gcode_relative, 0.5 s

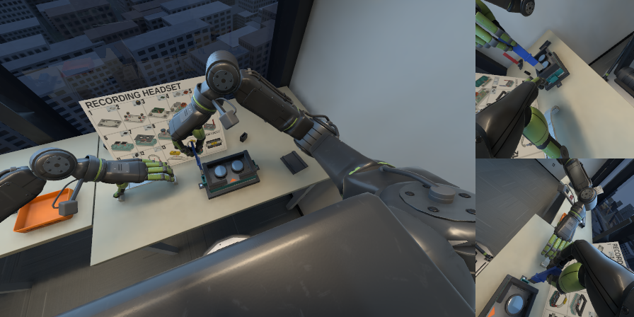R 387 1 229, 0 0 -100, 2 100 0, 2, tips 15 37 124, 24 54 125, 6 54 125, -10 42 58, -22 41 53. L 382 177 111, 1 -1 -100, -1 100 -1, 96, tips 15 35 107, 21 -129 108, 4 -130 109, -12 -130 105, -30 -122 87. Base. Head -20 58. Camera 88 -21 622, 50 -18 -85, -34 -94 0

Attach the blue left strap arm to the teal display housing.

T1 G91 G1 X-1.7 Y4.6 Z-10.2 A0.1 B0.0 C1.3 S0.0
T2 G91 G1 X-0.2 Y-0.7 Z0.2
